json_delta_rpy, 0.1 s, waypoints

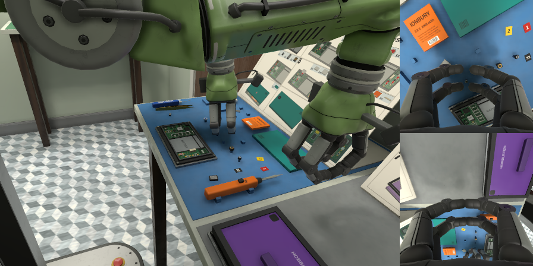R 455 -265 85, -1 0 -100, -100 0 1, 0, tips 18 -7 126, 18 4 126, -18 6 126, -18 -6 126. L 436 -4 19, 15 -8 -99, -50 -87 0, 9, tips 18 13 130, 18 -13 131, -18 -12 131, -18 12 130. Base. Camera 147 -485 350, 36 77 -53, 92 -39 6

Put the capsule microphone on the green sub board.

{"right": {"position": {"x": 0.6, "y": -0.7, "z": 0.1}, "rotation": {"roll": 0.1, "pitch": -0.2, "yaw": 0.0}, "thumb": {"thumb_x": 0.0, "thumb_y": 9.7, "thumb_z": -6.3}, "index": {"index_x": 0.0, "index_y": -15.9, "index_z": -11.9}, "middle": {"middle_x": 0.0, "middle_y": -16.5, "middle_z": -11.6}, "ring": {"ring_x": 0.0, "ring_y": 16.1, "ring_z": -11.2}}, "left": {"rotation": {"roll": 0.0, "pitch": -0.1, "yaw": 0.0}, "thumb": {"thumb_x": 0.0, "thumb_y": 0.4, "thumb_z": 0.7}, "index": {"index_x": 0.0, "index_y": -0.6, "index_z": 0.1}, "middle": {"middle_x": 0.0, "middle_y": 0.6, "middle_z": -0.8}, "ring": {"ring_x": 0.0, "ring_y": 0.1, "ring_z": -0.1}}, "base": {"forward": -0.3, "left": -0.1, "turn_left": 0.0}}
